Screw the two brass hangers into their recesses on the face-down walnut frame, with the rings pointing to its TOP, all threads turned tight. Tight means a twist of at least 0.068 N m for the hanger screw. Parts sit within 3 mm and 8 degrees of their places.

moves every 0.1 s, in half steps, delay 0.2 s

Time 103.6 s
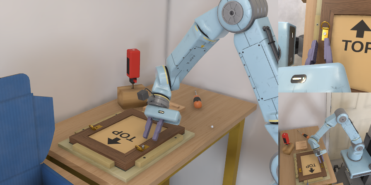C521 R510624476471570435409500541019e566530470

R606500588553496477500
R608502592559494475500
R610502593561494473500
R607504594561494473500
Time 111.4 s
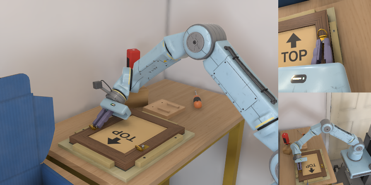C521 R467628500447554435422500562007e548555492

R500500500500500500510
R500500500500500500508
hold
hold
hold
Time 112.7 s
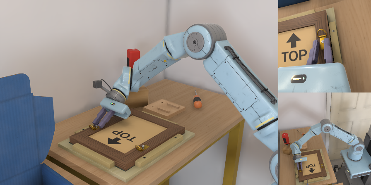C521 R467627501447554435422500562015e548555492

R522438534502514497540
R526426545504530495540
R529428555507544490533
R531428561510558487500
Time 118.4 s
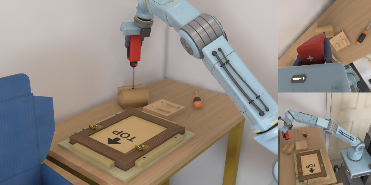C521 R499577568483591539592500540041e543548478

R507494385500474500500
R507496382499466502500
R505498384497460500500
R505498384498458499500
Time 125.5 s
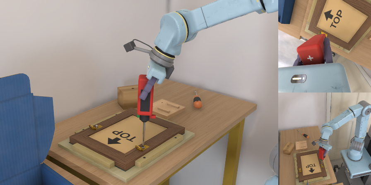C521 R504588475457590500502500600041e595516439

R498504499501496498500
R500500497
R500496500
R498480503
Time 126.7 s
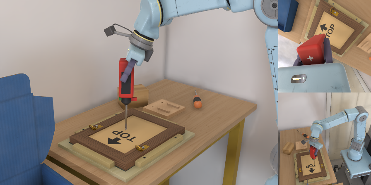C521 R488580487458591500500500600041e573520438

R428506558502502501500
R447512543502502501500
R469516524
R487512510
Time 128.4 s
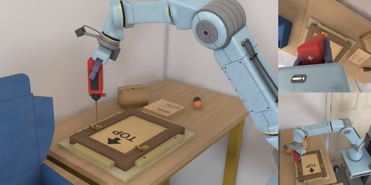C521 R466586505458591501503500600041e547534448

R502512501
R500514500
hold
hold
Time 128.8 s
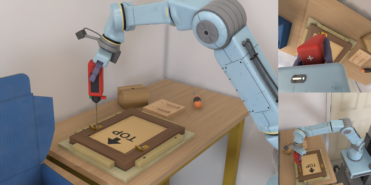C521 R466588505457590501503500600041e547534448

R500516500
hold
R497514500
R497514500
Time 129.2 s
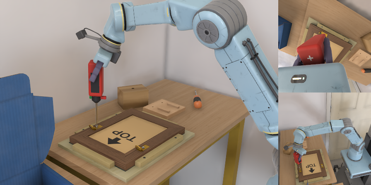C521 R466588505457590501503500600041e547534448

hold
R500514500
hold
hold
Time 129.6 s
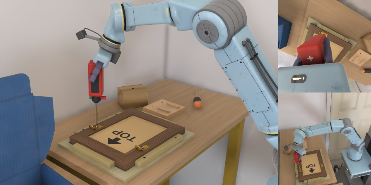C521 R466588505457590501503500600041e547534448

hold
R498514499
hold
hold
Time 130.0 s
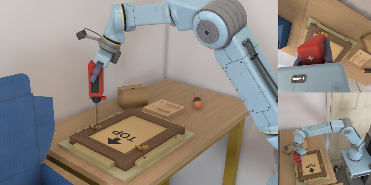C521 R466588505457590501503500600041e547534448

hold
R499514502
hold
R500514500
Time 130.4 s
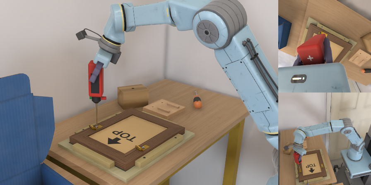C521 R466588505457590501503500600041e547534448

R498514499
hold
hold
R500516500
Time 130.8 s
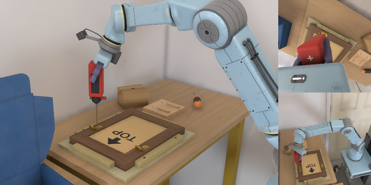C521 R466588505456590501503500600041e547534448

hold
hold
R497514500
hold
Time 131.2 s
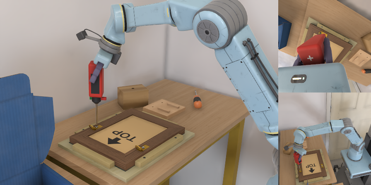C521 R466588505456590501503500600041e547534448

hold
R500514500
hold
hold
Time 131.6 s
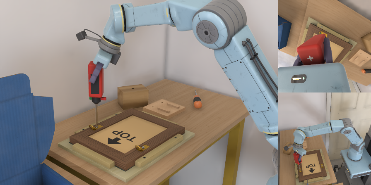C521 R466589505457590501502500600041e547534448

hold
hold
hold
hold
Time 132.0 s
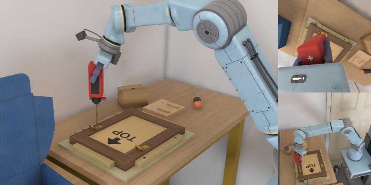C521 R466589505457590501501499600041e547534448

hold
R499514502498502496500
R497512500498498496500
R497510500500498497500
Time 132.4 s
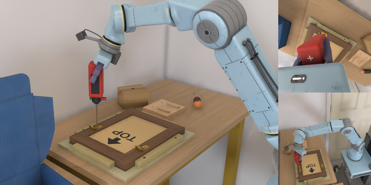C521 R466589505457590501501500600041e547534448

R498506499500498497500
R498504499
R500498500
R502484501
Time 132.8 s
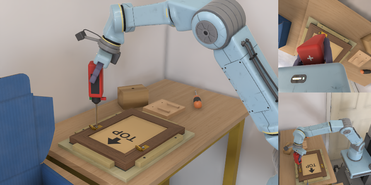C521 R466589505457590500500500600041e546534449

R504466505
R516452525500504500500
R525452549500508500500
R534460571499518502500
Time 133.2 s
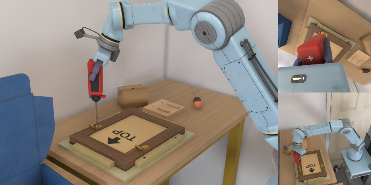C521 R466586505458591500499500600041e547534449

R539466585500530500500
R542474590500540500500
R543482593500544500500
R546484595500548500500
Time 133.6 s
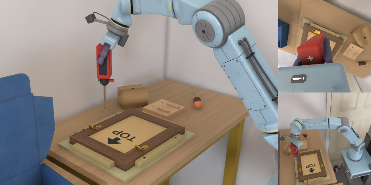C521 R473577520458591505513500599041e548535455

R546486595500548500500
R544490594500548500500
R546494595502548501500
R547496593502548501500
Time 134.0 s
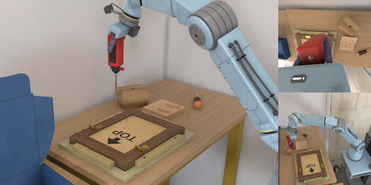C521 R482573540463591519546500589041e546539463

R545498589500546500500
R542504584500546500500
R537510573502544501500
R527516551502538501500
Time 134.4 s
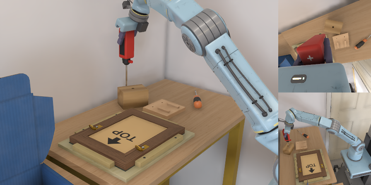C521 R492572560472591531575500567041e543546474

R515520529500530500500
R506516512500518500500
R503508502500508500500
R501502498
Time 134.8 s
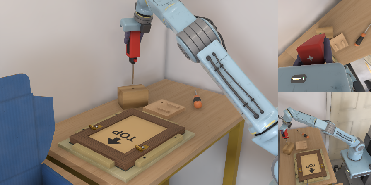C521 R498576572482591538590500543041e541553482

hold
hold
hold
hold
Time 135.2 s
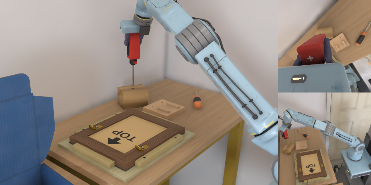C521 R498578573484591539592500539041e540553482

R503502500
R503508500498500499500
R503516500
R503526500
R503534500500500500500
R503542500
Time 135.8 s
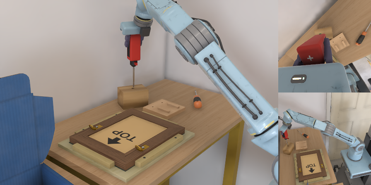C521 R499580573484591538592499539041e540553481

R502546501
R500542500
R500538500
R501530498
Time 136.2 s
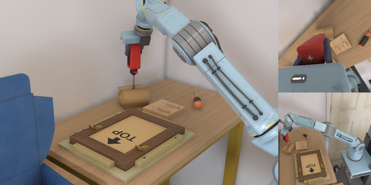C521 R499589573484591538592500539041e538553479

R501520498
R501510498
R500504500
hold
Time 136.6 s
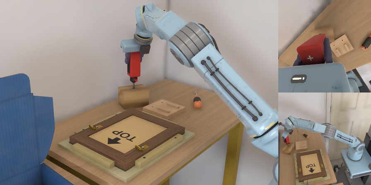C521 R499596573484591538592500539041e536554477

hold
R500502500501500498517
hold
hold
hold
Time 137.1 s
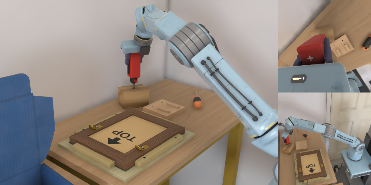C521 R499596573484591538592500539042e536554477

hold
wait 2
R502500501
R504498501
R506494499
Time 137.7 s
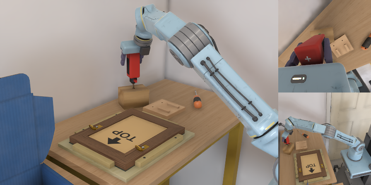C521 R499596573485591538592499539058e536554477

R505482494
R508466486
R513448480
R515436474
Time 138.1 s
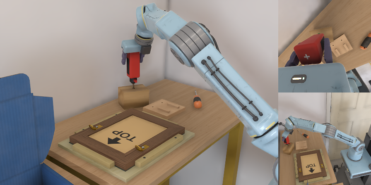C521 R500595573485591538592499539058e536553477

R513434472
R511442476
R508458483
R504476491
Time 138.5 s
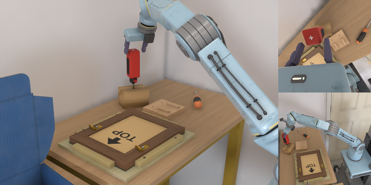C521 R503582567484591539592499539058e540547472

hold
R500498500
hold
hold
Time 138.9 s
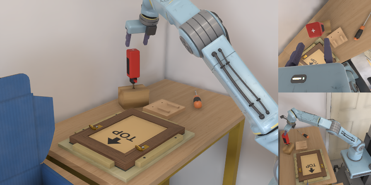C521 R504576565485591538592499539058e542545471

hold
hold
hold
hold
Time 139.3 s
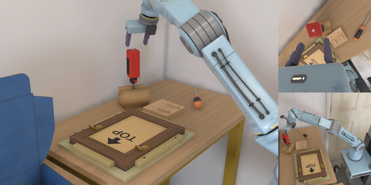C521 R504576565485591538592499539058e542545471

hold
hold
hold
hold
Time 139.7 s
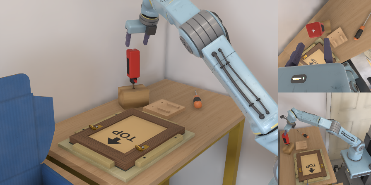C521 R504576565485591538592499539058e542545471

done
